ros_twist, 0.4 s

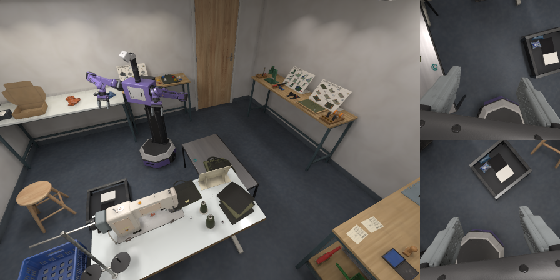R 456 -169 375, 42 9 -90, 21 -98 0, 80. L 406 401 375, 41 11 -90, 26 -96 0, 80. Base. Camera 1707 1302 1359, -73 -20 -66, -28 96 1

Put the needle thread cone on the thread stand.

right_twist: {linear: {x: 0.000, y: 0.002, z: 0.000}, angular: {x: 0.00, y: 0.00, z: 0.00}}
right_gripper: {position: 0.080}
left_twist: {linear: {x: -0.003, y: 0.001, z: -0.001}, angular: {x: 0.00, y: 0.00, z: 0.00}}
left_gripper: {position: 0.080}
cmd_vel: {linear: {x: 0.144, y: 0.010}, angular: {z: 0.344}}
